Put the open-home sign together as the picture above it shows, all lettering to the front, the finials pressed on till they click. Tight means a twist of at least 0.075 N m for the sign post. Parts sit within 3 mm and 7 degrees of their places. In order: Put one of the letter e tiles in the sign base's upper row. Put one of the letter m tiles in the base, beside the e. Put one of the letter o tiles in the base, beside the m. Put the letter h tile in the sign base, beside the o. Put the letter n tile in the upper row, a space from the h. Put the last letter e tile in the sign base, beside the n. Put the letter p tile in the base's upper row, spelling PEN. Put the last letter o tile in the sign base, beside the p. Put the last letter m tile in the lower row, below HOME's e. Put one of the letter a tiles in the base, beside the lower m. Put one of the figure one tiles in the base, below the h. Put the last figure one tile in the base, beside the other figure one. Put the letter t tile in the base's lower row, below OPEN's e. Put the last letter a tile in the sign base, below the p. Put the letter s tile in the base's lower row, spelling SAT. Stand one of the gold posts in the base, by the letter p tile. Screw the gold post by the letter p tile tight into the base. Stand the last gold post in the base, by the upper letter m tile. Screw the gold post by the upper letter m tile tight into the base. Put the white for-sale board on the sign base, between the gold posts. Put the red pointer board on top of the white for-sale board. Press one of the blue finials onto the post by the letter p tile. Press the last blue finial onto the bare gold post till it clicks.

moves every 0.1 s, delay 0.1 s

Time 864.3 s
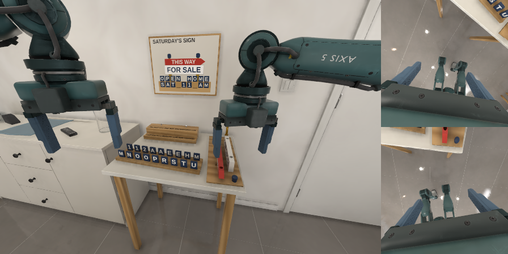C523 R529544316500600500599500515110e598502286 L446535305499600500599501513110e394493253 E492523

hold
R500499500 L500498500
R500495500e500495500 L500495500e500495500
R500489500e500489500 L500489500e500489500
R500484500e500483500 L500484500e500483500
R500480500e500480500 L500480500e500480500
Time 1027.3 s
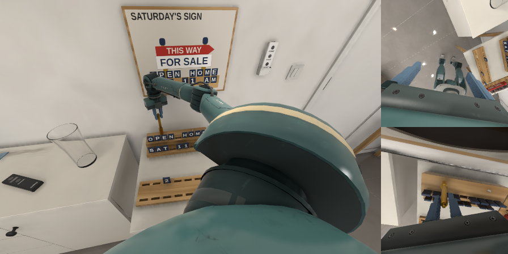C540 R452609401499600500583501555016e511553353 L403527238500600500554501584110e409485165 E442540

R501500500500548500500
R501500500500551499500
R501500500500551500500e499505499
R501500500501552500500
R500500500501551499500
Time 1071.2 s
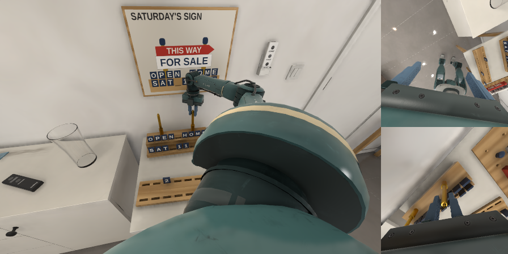C540 R501610410499600500593500463022e549551351 L403527238500600500554501584110e409485165 E442540

R500500500500453500478
R500500500500492500500
R500500500500533500500
R500500500500552500500
R500500500500555500500
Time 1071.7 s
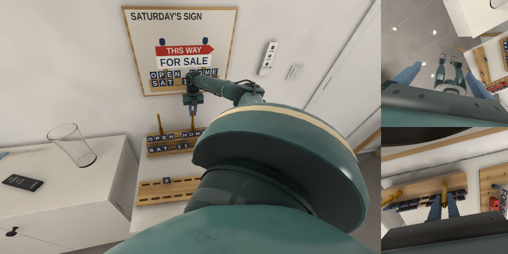C540 R501610410499600500600501509015e549550351 L403527238500600500554501584110e409485165 E442540

R500500500501554500500
R500500500501555500500
R500500500501555500500
R500500500501554500500
R500500500500554500500
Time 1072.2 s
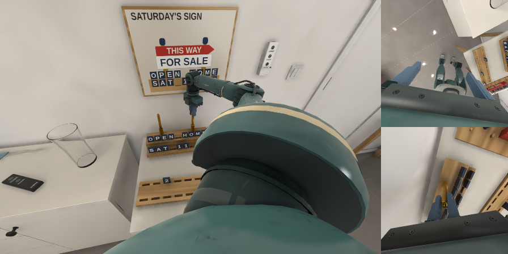C540 R501610410499600500557500418014e549551351 L403527238500600500554501584110e409485165 E442540

R500500500500547500510
R500500500500509500508
R500499500500467500500
R500499500500449500500
R500500500500445500500
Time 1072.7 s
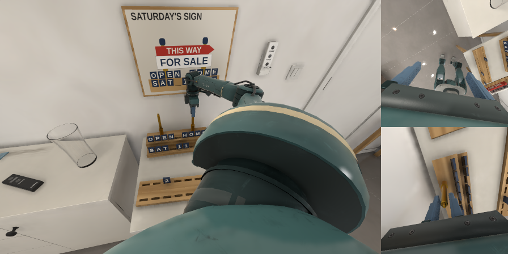C540 R501610410500600500525500403022e549551351 L403527238500600500554501584110e409485165 E442540

R500501500499445500500
R500500500499445499500
R500500500500445499500
R500500500500446500500
R500500500499446500500
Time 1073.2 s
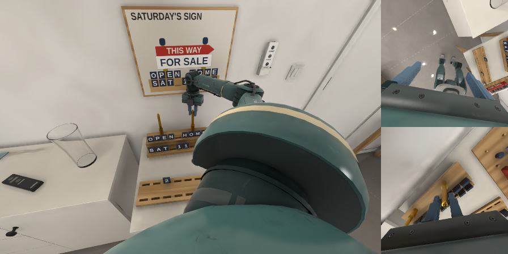C540 R501610410500600500597500474022e549551351 L403527238500600500554501584110e409485165 E442540

R500500500499453500478
R500500500500492500500
R500500500501533500500
R500500500500551500500
R500500500500555500500
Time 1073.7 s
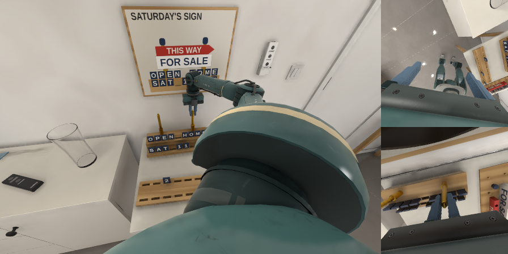C540 R501610410500600500598500518015e549550351 L403527238500600500554501584110e409485165 E442540

R500500500501555500500
R500500500501555500500
R500500500501554500500
R500500500501554500500
R500500500501554500500
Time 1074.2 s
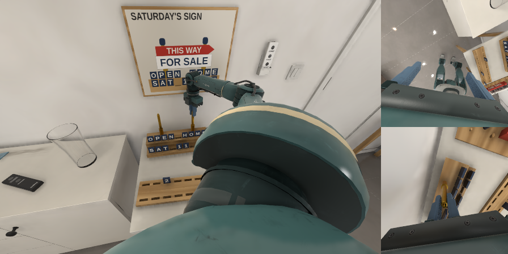C540 R501610410499600500557500418014e549551351 L403527238500600500554501584110e409485165 E442540

R500500500500547500510
R500500500500509500508
R500499500500467500500
R500499500500448500500
R500500500500445500500
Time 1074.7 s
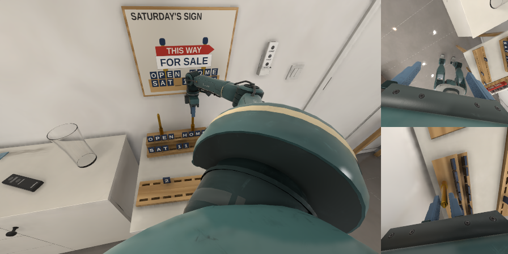C540 R501610410499600499515499401022e549551351 L403527238500600500554501584110e409485165 E442540

R500501500500446500500
R500500500500446499500
R500500500500445499500
R500500500499445500500
R500500500499445500500
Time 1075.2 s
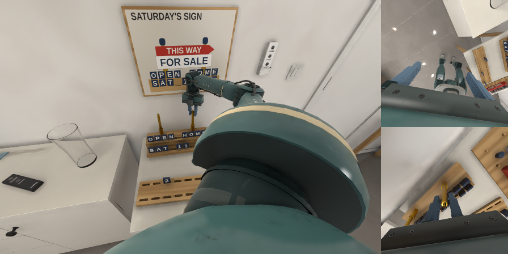C540 R501610410500600500596500473022e549551351 L403527238500600500554501584110e409485165 E442540

R500500500499453500478
R500500500500492500500
R500500500501533500500
R500500500501551500500
R500500500500555500500
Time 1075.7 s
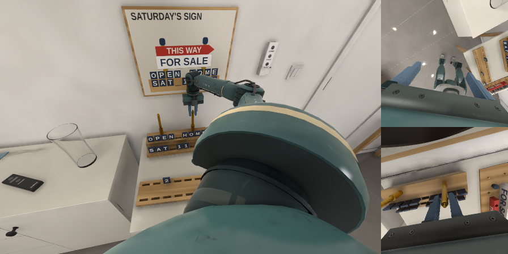C540 R501610410500600500600500508022e549550351 L403527238500600500554501584110e409485165 E442540

R500500500500555500500
R500500500501554500500
R500500500501554500500
R500500500501555500500
R500500500501555500500
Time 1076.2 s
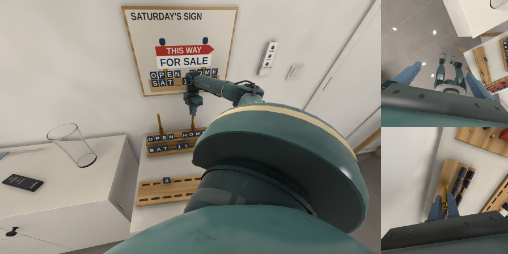C540 R501610410500600500557500418014e549551351 L403527238500600500554501584110e409485165 E442540

R500500500501551500500
R500500500501531500500
R500499500500510500500
hold
hold
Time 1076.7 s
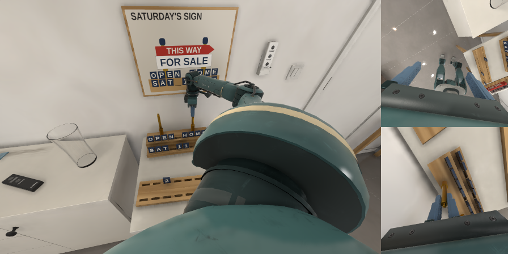C540 R501610410500600499491499400014e548552351 L403527238500600500554501584110e409485165 E442540

R500499500500477500510
R500499500500454500508
R500500500500446500500
R500500500499445500500
R500500500499445500500
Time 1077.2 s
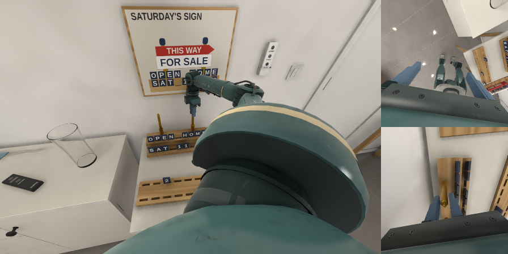C540 R501610410500600500544500410022e549551351 L403527238500600500554501584110e409485165 E442540

R500501499500446500500
R500500500500446500500
R500500500499445499500
R500500500499445499500
R500500500500453500478
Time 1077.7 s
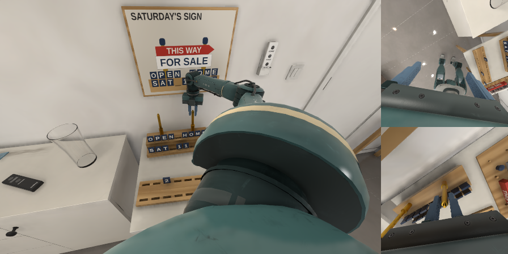C540 R501610410500600500600500494022e549551351 L403527238500600500554501584110e409485165 E442540

R500500500500492500500
R500500500500533500500
R500500500500551500500
R500500500501555500500
R500500500501555500500
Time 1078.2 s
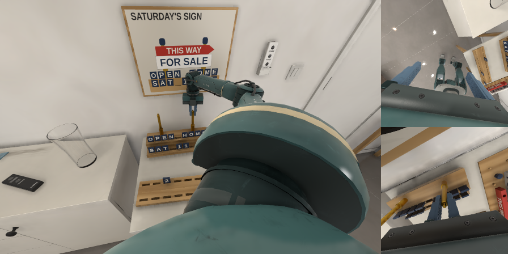C540 R501610410500600499599500488014e549551351 L403527238500600500554501584110e409485165 E442540

R500500500500555500500
R500500500501555500500
R500500500501554500500
R500500500501554500500
R500500500501547500510
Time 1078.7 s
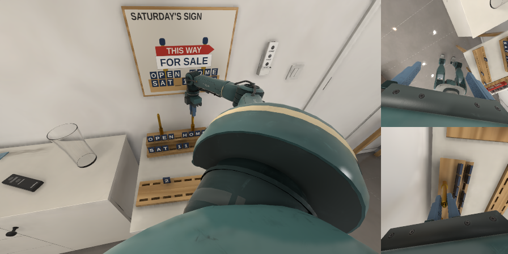C540 R501610410500600500548500412014e549551351 L403527238500600500554501584110e409485165 E442540

R500500500500508500508
R500500500500467500500
R500500500500449500500
R500500500500446500500
R500500500500445500500
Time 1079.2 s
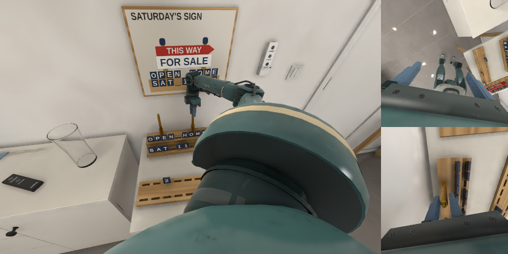C540 R502610410500600500545500411022e549551351 L403527238500600500554501584110e409485165 E442540

R500500500499445499500
R500500500499446499500
R499500500499446500500
R500500500500445500500
R500500500500453500478
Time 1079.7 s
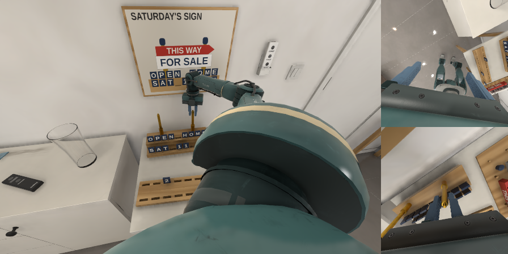C540 R501610410500600499600500494022e549551351 L403527238500600500554501584110e409485165 E442540

R500500500500492500500
R500500500500533500500
R500500500500551500500
R500500500500555500500
R500500500501555500500
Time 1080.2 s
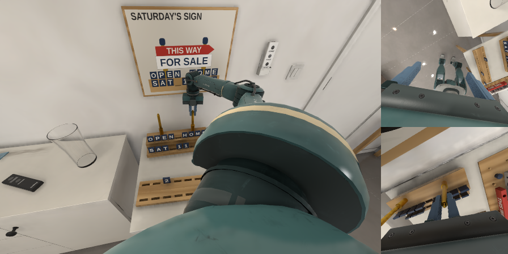C540 R501610410500600500599500488014e549551351 L403527238500600500554501584110e409485165 E442540

R500500500501555500500
R500500500501554500500
R500500500501554500500
R500500500501555500500
R500500500501547500510
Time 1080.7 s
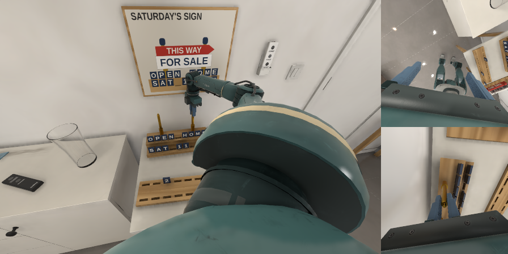C540 R501610410500600500539500408014e549551351 L403527238500600500554501584110e409485165 E442540

R500500500500508500508
R500500500500467500500
R500500500500449500500
R500499500500445500500
R500499500500445500500
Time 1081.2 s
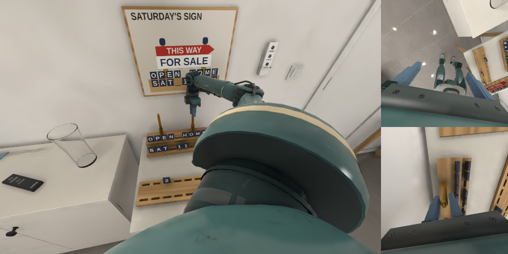C540 R501610410500600500545500410022e549551351 L403527238500600500554501584110e409485165 E442540

R500500500500445499500
R500501500499445499500
R500501500499446500500
R500500500499446500500
R500499500500453500478
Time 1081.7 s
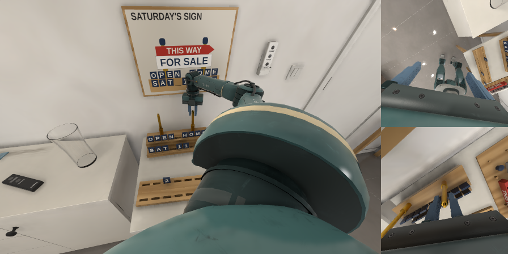C540 R501610410500600500600500494022e549551351 L403527238500600500554501584110e409485165 E442540

R499500500500492500500
R500500500500533500500
R500500500500551500500
R500500500501554500500
R500500500501555500500
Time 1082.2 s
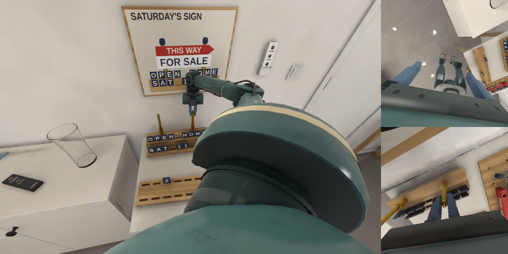C540 R501610410499600499599501488014e549551351 L403527238500600500554501584110e409485165 E442540

R500500500500555500500
R500500500500555500500
R500500500501555500500
R500500500501554500500
R500500500501547500510
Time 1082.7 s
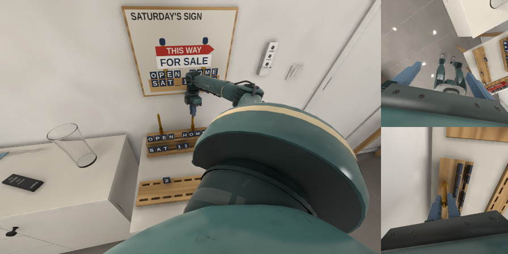C540 R501610410500600500538500408014e549551351 L403527238500600500554501584110e409485165 E442540

R500500500500508500508
R500500500500467500500
R500500500500449500500
R500500500500445500500
R500500500500445499500
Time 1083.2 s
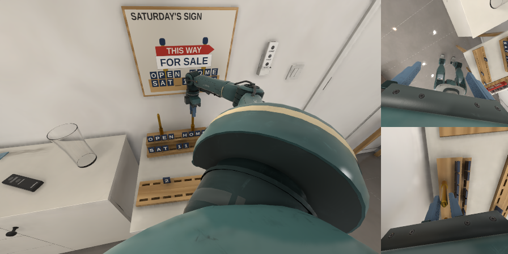C540 R501610410499600500544500410022e549551351 L403527238500600500554501584110e409485165 E442540

R500500500499445499500
R500500500499446500500
R500500500499446500500
R500500500500445500500
R500500500500453500478
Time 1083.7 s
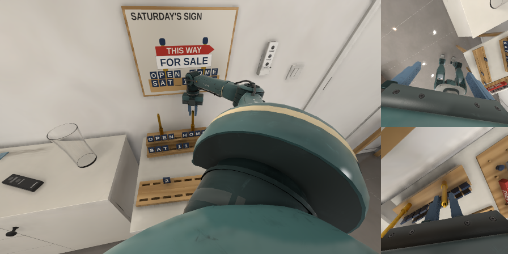C540 R502610410500600500600500494022e549551351 L403527238500600500554501584110e409485165 E442540

R500500500500492500500
R500500500500533500500
R500500500500552500500
R500500500500555500500
R500500500501555500500
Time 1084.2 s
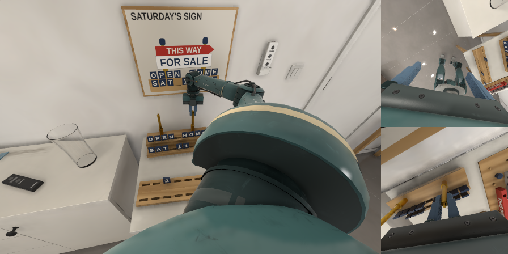C540 R501610410499600500599501487014e549551351 L403527238500600500554501584110e409485165 E442540

R500500500501554500500
R500500500500554500500
R500500500500555500500
R500500500501555500500
R500499500501550500500
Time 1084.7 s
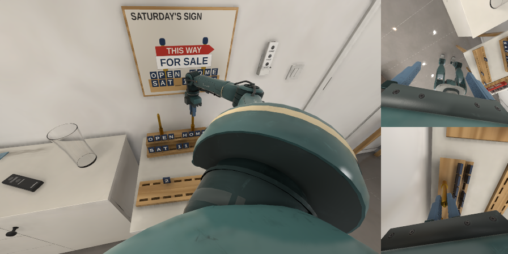C540 R501610410499600499538500408014e549551351 L403527238500600500554501584110e409485165 E442540

R500499500501531500500
R500499500500511500500
hold
hold
R500499500500477500510
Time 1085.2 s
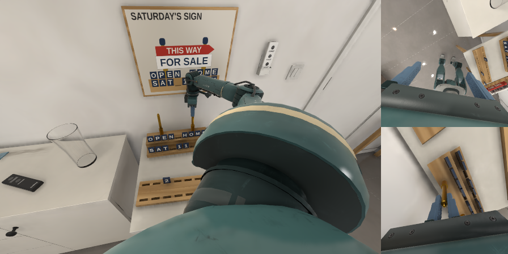C540 R501610410500600499491499400014e548552351 L403527238500600500554501584110e409485165 E442540

R500499500500453500508
R500500500500446500500
R500501500500446499500
R500500500499445499500
R500500500499445500500
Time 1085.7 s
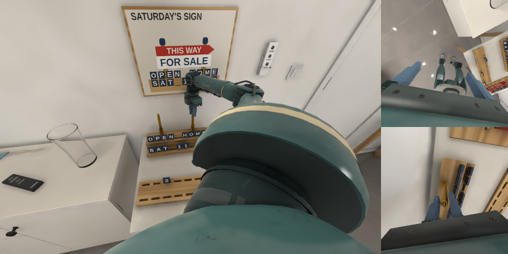C540 R501610410499600500554500416022e549551351 L403527238500600500554501584110e409485165 E442540

R500500499499446500500
R501500500500446500500
R500500500500445500500
R500500500499453499478
R500500500500492500500
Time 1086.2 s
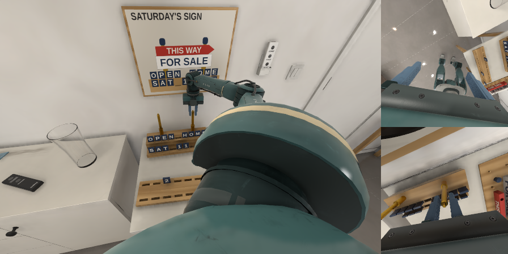C540 R501610410499600500599500515022e549551351 L403527238500600500554501584110e409485165 E442540

R500500500500533500500
R500500500500551500500
R500500499501555500500
R500500500501555500500
R500500500500555500500
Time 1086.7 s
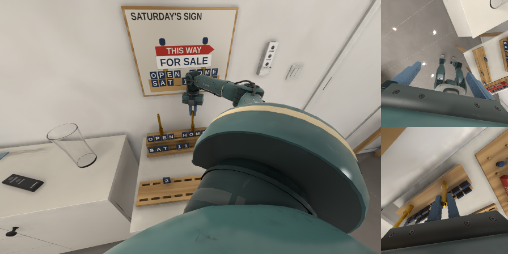C540 R501610410500600500594500467014e549551351 L403527238500600500554501584110e409485165 E442540

R500500500500554500500
R500500500501554500500
R500500500501555500500
R500500500501547500510
R500500500500508500508
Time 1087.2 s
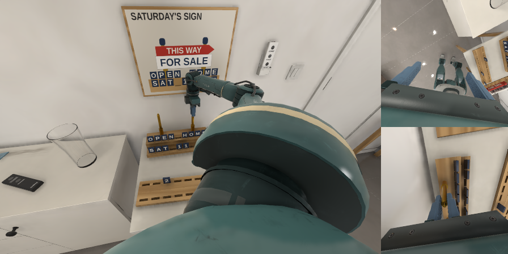C540 R501610410500600499519499402014e549551351 L403527238500600500554501584110e409485165 E442540

R500500500500467500500
R500500500500449500500
R500500500500446500500
R500500500500445500500
R500500500500453500478
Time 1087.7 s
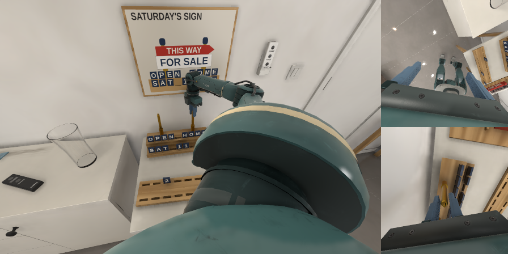C540 R501610410499600500562500422022e549551351 L403527238500600500554501584110e409485165 E442540

R500500500500492500500
R500500500500533500500
R500500500500551500500
R500500500500554500500
R500500500500552500500
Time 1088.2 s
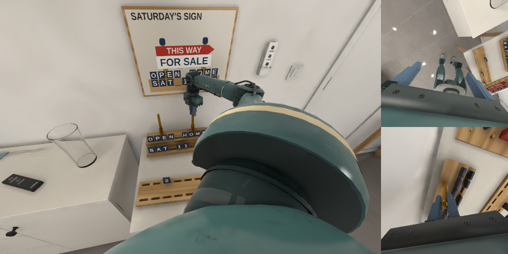C540 R501610410499600500557500418014e549551351 L403527238500600500554501584110e409485165 E442540

R500500500501547500500
R500500500501531500500
R500500500500514500500
R500500500500505500500
hold
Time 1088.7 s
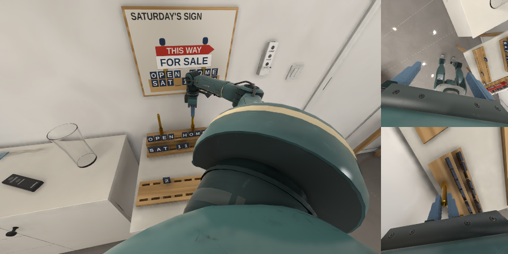C540 R502610410500600500493500400014e548552351 L403527238500600500554501584110e409485165 E442540

hold
R500500500500500500512
hold
hold
hold
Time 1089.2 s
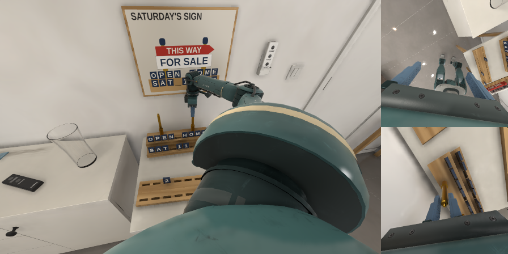C540 R501610410500600499491499400024e548552351 L403527238500600500554501584110e409485165 E442540

R500498500
R500491500
R500482500
R501473498
R504470496500500500509
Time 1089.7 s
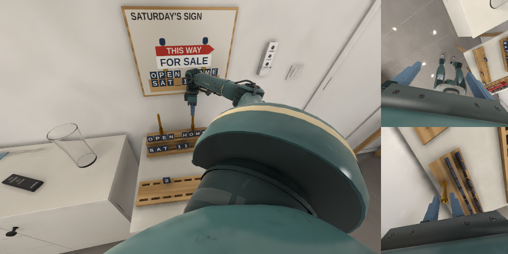C540 R502606410500600500491500400026e549550351 L403527238500600500554501584110e409485165 E442540

R513479489
R522490481
R529498474
R531501471
R526501475
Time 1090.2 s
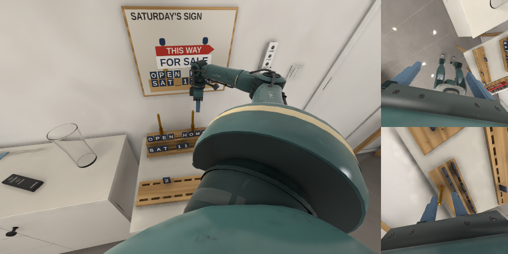C540 R509597404500600500491500400035e562538346 L403527238500600500554501584110e409485165 E442540

R518501483
R509501492
hold
hold
hold
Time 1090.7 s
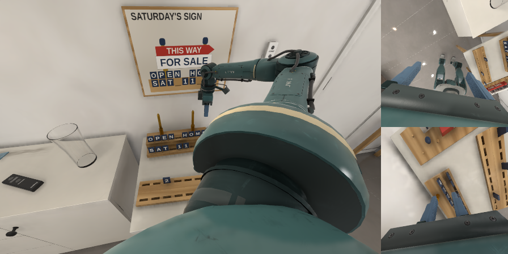C540 R519597394500600500491500400035e570525341 L403527238500600500554501584110e409485165 E442540

hold
R502500500500501500500
R505501501501503500500e503501498
R510503503501506500500e505502497
R516504504501509499500e506498495
R522506504502512499500e507496494
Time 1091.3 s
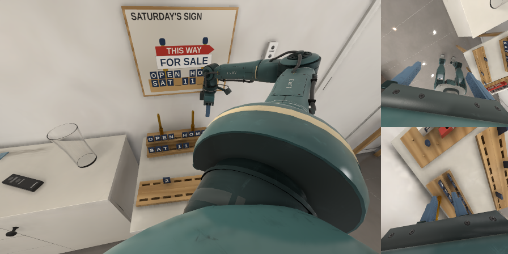C540 R522598395500600501484501401035e571526340 L403527238500600500554500584110e409485165 E442540

R528508504502515499500e510496491
R533509504502517499500e511496490
R538512502502520500500e513499489
R542515499502522500500e515501487
R544517496502523500500e516501485
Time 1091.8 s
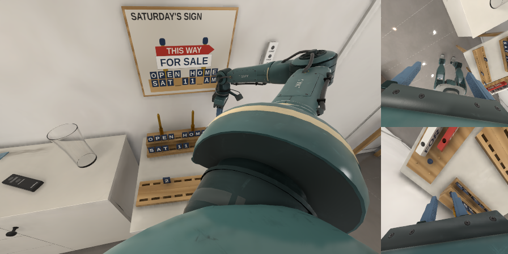C540 R540604397502600504453504412035e576524335 L403527238500600500554500584110e409485165 E442540

R545520493502524500500e516502484
R546523489501524501500e517505482
R544525485500523501500e516506482
R541527481500523501500e515508483
R537528478500522502500e515510482
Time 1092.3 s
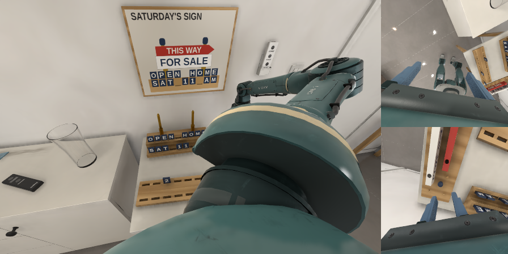C540 R564616391503600504419505442035e585526326 L403527238500600500554500584110e409485165 E442540

R532528477499520502500e512511486
R526527477498517501500e510510486
R520524479498515501500e508511489
R515520482499512501500e507510490
R511515485499509501500
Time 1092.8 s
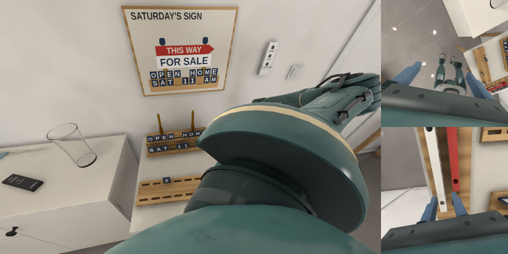C540 R580630379501600501404501473035e592532318 L403527238500600500554500584110e409485165 E442540

R507510490499506501500
R503505495
R500502499500501500500
R500500500
hold
hold
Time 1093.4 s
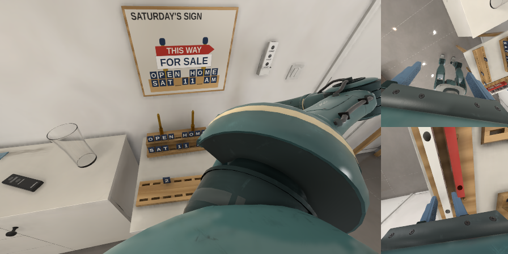C540 R582634376500600500402500481035e593534316 L403527238500600500554501584110e409485165 E442540

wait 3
R503506497
R506513495500499500500
R504518497
R502520499
R500519500e496512506 Le500500499
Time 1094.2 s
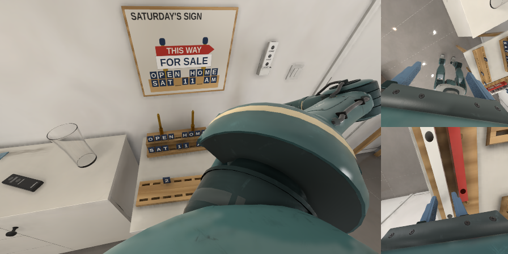C540 R584639374500600500402500480035e592536317 L403527238500600500554501584110e409485166 E442540

R500516500
R500509500
hold
hold
R500500500500500500465
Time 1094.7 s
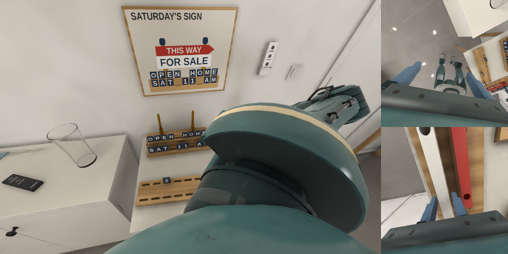C540 R584646375500600500402500480035e591539319 L403527238500600500554500584110e409485165 E442540

hold
hold
hold
R500498500
R500489500
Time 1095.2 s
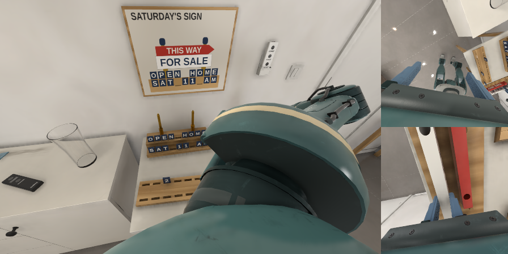C540 R584646375500600500402500480024e591540319 L403527238500600500554501584110e409485165 E442540

R500477500
R500464500500497500500
R499456500500493500500e509483483
R494455500499488500500e508484482
R487458500499484500500e505484486
